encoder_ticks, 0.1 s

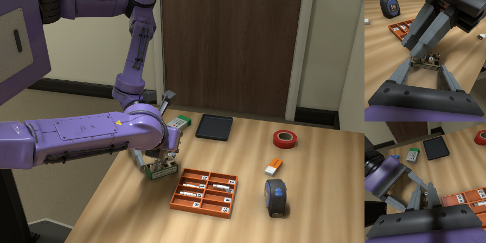R joints 89 25 76 84 114 48 -67, 525 70 868, -4 71 -71, 100 6 0, 17. L joints 78 55 69 124 -4 37 67, 491 62 821, 63 -56 -54, -66 -75 0, 72. Torso joints 700. Camera 878 -688 1486, -32 77 -55, 93 38 -1
3057,2329,2908,3006,3349,2594,1282,17,2938,2672,2831,3456,1997,2468,2809,72,700

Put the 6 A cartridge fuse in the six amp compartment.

3050,2329,2907,3004,3349,2591,1279,17,2938,2672,2830,3456,1997,2468,2809,62,700
